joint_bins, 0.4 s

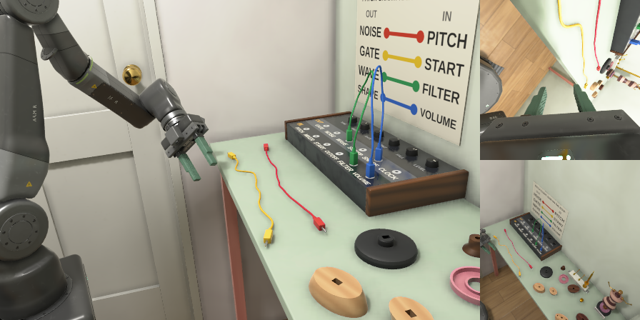R joints -28 27 107 -49 74 15, 474 -15 43, 14 -75 -65, 57 -48 67, 50. Torso joints 250. Base. Camera 199 -816 401, 39 84 -38, 89 -45 -8

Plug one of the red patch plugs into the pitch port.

132 141 129 113 125 131 64 128 128 128 128
